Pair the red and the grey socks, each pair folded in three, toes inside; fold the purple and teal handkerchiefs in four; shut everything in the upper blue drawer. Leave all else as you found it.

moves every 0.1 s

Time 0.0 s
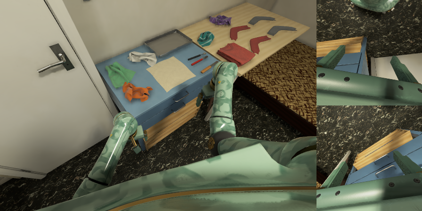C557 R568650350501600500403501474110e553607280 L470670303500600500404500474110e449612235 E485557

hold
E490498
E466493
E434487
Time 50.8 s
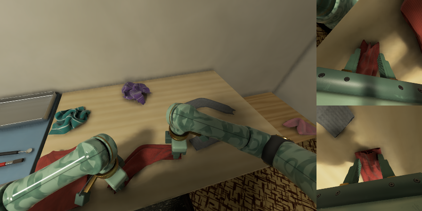C545 R519632315500600500498500400042e587592294 L465632287500600500421500562042e403593253 E485545

L500500499
hold
R500496499 L500496499
R500489500e500496503 L500489500
R500483500 L500484500
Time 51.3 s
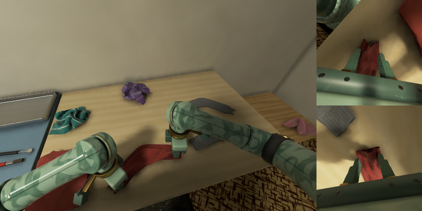C545 R519629315500600500498500400042e587592295 L465629287500600500422500562042e403592254 E485545

R500482499 L500482500
R501486500 L500485500
R501493500
R500498499 L500498499
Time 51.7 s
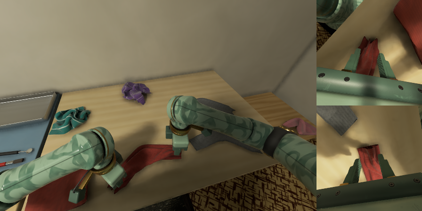C545 R519625315500600500498500400042e587588298 L465625287500600500422500562042e401587258 E485545

hold
hold
R506498501500505500500 L499504498500500500497e502506496
R513496503500509500500 L499508497500500500494e502509492
R516496504500512500500 L499509496e501509491
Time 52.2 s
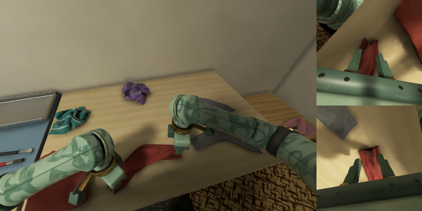C545 R522624316500600500491500400042e590586298 L465626286500600500421500562036e401589256 E485545

R518496504500513500500 L498508496
R520496504500514500500 L498509495
R521495504500516500500 L498509496
R523495505500517500500 L499509497
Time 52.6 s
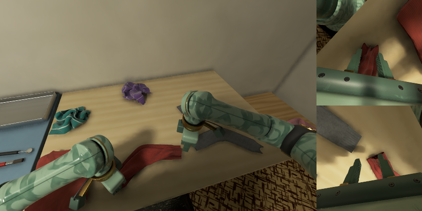C545 R530622317500600500469500405042e598582296 L464631284500600500422500562036e401593252 E485545

R524494505500517500500e520491491 L500508499500500500497
R525494505500518500500e520491491 L500508500
R526495505500519500500e521488491 L500507500500500500495
R527495506499519500500e521487490 L500504499
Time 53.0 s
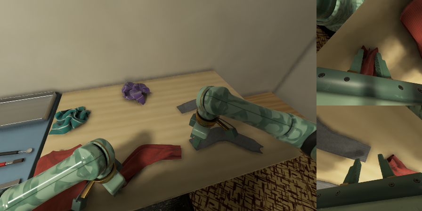C545 R541620320500600501444500417042e607578292 L464634284500600500421500562028e402595250 E485545

R527494506500519499500 L500502499500500500494
R527494506500520499500
R526494506500520500500 L501502499500500500496
R526494506500519500500
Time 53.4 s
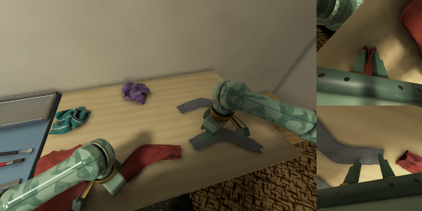C545 R553617323500600500422500437042e616571287 L464634285500600501421500562019e402595250 E485545

R526494506500518500500 L500502499499500500494
R525494506500518500500 L500502499
R524494506500518500500 L500502499500500500497
R523494505500517500500
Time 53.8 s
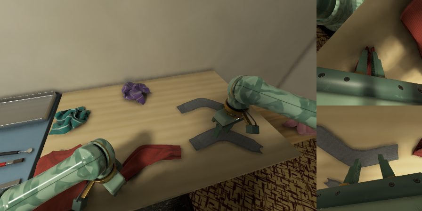C545 R564615325500600501408500461042e623564282 L464634285500600500421500562011e402595250 E485545

R522495505500516500500 L500502499500500500496
R520496505500515500500
R519496504500514500500
R517496503500512499500
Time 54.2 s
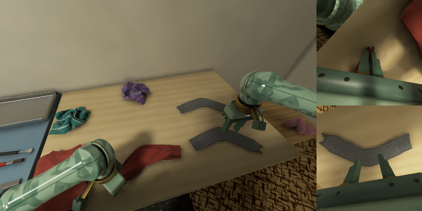C545 R574613327499600501401500484042e627557278 L464634285500600501421500562005e402595250 E485545

R514496503500510499500
R508498502500506500500
hold
R500499500
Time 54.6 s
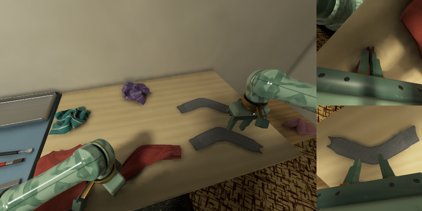C545 R577612328500600500400500493042e629555277 L464634285500600501421500562005e402595250 E485545

R500499500
hold
hold
L502494500498503503500
L504486502497505505500
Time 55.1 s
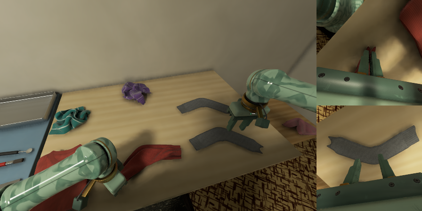C545 R578612328500600500400500493042e629555277 L464632285497600499423498564005e402594252 E485545

L506482505497505506500
L507482506497505506500
L508484508497506506500e510472533
L509485509496506506500
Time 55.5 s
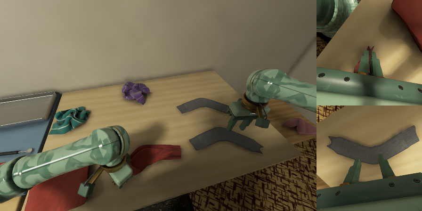C545 R578612328500600500400500493042e629555277 L468625288488599495429495570005e406583266 E485545

L511486510496505506500
L513487510497505505500
L513489511497505505500e520474523
L513490512497506506500
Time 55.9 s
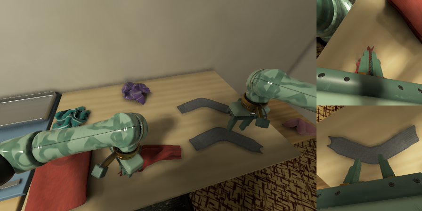C545 R578612328500600501400500493042e629555277 L473620293479597492435492576005e414572277 E485545

L514492513497506506500
L515494513498505505500
L515496513498505505500e526483514
L515498513497506505500
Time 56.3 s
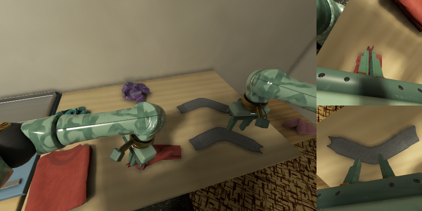C545 R578612328500600500400500493042e629555277 L480618298469595489443491582005e425564284 E485545

L515501513497506506500
L515503512498505506500
L513504512498505505500e528492505
L512506511498506505500
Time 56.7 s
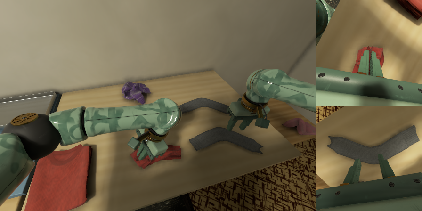C545 R578612328500600501400500493042e629555277 L486620304460591488451490586005e438560287 E485545

L511508510498506505500
L511509509497506505500
L509511507497506505500
L508512506498506506500
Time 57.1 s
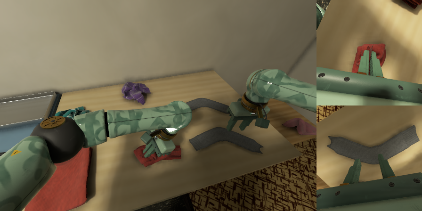C545 R578612328500600500400500493042e629555277 L490624308451586487459490591005e451562287 E485545

L506513505498506506500
L505513504498505505500
L503508501499503503500
L500503500
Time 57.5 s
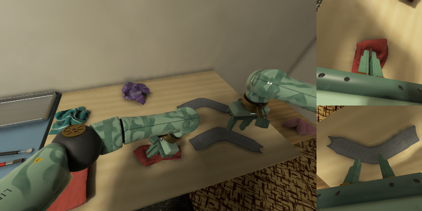C545 R577612328500600500400500493042e629555277 L492628309445583488465491593005e460566284 E485545

hold
hold
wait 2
L500498499500500499500
L498492498502498497500
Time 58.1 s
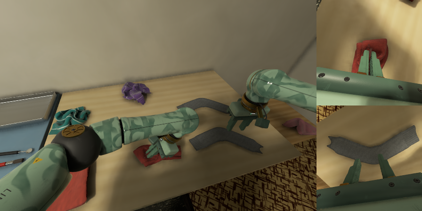C545 R578612328500600500400500493042e629555277 L492628309446583488466491593005e459566284 E485545

L496485496503495495500
L493483494503494494500
L491483492503494494500
L490485491503494494500
